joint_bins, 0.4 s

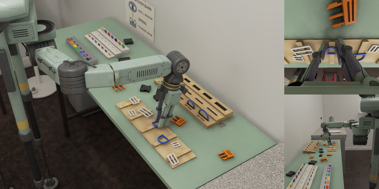R joints 79 102 -93 88 -80 101 -8, 633 -340 30, -23 -7 -97, 28 -96 0, 28. Torso joints 587. Base. Camera 306 -1285 901, 21 77 -60, 97 -26 0

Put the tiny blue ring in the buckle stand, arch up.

129 129 129 128 129 128 128 42 128 128 128 128
